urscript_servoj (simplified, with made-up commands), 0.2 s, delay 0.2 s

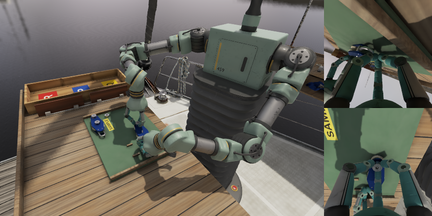R joints 69 50 -79 114 -140 110 69, 441 -247 911, 0 0 -100, -74 67 0, 18, tips 0 -18 146, 13 7 145, -16 9 146. L joints 45 3 -43 77 -142 93 74, 514 -133 891, -5 -70 -71, 54 58 -61, 0, tips 0 8 146, 6 -3 147, -7 -3 147. Torso joints 416. Base. Camera 870 279 1465, -62 -54 -57, -68 73 5
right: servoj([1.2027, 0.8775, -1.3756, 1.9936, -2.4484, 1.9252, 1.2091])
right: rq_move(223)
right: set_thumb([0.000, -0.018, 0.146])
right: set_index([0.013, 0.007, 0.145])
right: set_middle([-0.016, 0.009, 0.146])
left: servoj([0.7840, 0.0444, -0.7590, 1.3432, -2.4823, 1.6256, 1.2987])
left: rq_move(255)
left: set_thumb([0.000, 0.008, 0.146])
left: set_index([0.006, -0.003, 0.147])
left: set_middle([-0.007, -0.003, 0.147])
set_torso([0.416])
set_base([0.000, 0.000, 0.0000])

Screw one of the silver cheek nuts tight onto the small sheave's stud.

right: servoj([1.0431, 0.8430, -1.1541, 1.9951, -2.6249, 2.1284, 2.2196])
right: rq_move(249)
right: set_thumb([0.000, -0.007, 0.141])
right: set_index([0.001, 0.003, 0.138])
right: set_middle([-0.002, -0.002, 0.137])
left: set_thumb([0.000, 0.005, 0.145])
left: set_index([0.002, -0.001, 0.144])
left: set_middle([-0.002, 0.000, 0.144])
set_base([0.000, 0.000, 0.0002])
